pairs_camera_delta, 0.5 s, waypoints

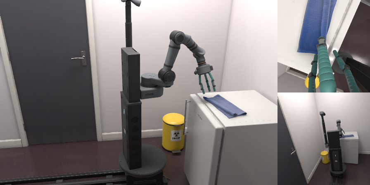R 538 -13 1894, 27 96 3, -31 12 -94, 76. Base. Camera 1678, -1 -92 -39

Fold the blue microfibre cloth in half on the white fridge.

position x=-4 y=+10 z=+10 rotation rx=+0.3 ry=+7.2 rz=-1.0
